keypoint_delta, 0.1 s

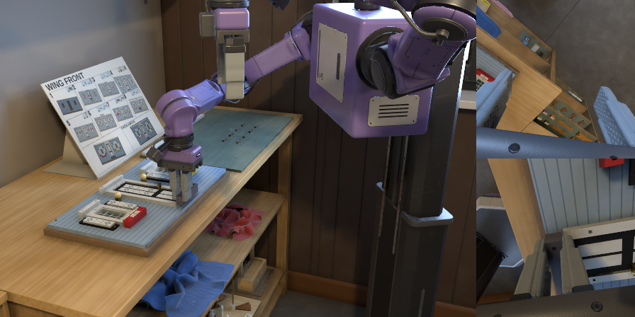R -139 542 1129, 0 100 0, -93 0 37, 17. L -15 204 846, 0 100 0, 15 0 -99, 94. Base. Camera 600, 0 37 93, 100 1 0

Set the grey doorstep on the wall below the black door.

R500505500484500506515500494 L500500500 B500500500
